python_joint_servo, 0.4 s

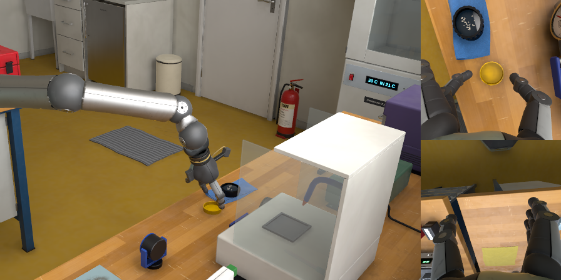R joints 128 21 -122 98 -69 32 72, 545 -126 136, 0 0 -100, 0 100 0, 126, tips 0 -75 145, 23 74 147, 0 74 147, -23 74 147. L joints 103 13 117 47 51 34 -3, 648 646 48, 6 36 -93, 95 -31 -6, 70, tips 0 45 145, 23 -102 129, 0 -42 147, -23 -103 129. Torso joints 639. Camera 1415 -359 802, -56 72 -41, 77 64 6
right.servo_j([2.230, 0.374, -2.131, 1.702, -1.204, 0.561, 1.260])
right.gripper.move(0.126)
right.move_thumb(0.000, -0.075, 0.145)
right.move_index(0.023, 0.074, 0.147)
right.move_middle(0.000, 0.074, 0.147)
right.move_ring(-0.023, 0.074, 0.147)
left.servo_j([1.793, 0.227, 2.041, 0.825, 0.896, 0.588, -0.049])
left.gripper.move(0.070)
left.move_thumb(0.000, 0.045, 0.145)
left.move_index(0.023, -0.102, 0.129)
left.move_middle(0.000, -0.042, 0.147)
left.move_ring(-0.023, -0.103, 0.129)
torso.move(0.639)

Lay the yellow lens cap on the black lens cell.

left.servo_j([1.775, 0.222, 2.041, 0.828, 0.882, 0.569, -0.046])
left.move_thumb(0.000, 0.044, 0.145)
left.move_index(0.023, -0.102, 0.130)
left.move_middle(0.000, -0.043, 0.147)
left.move_ring(-0.023, -0.102, 0.129)
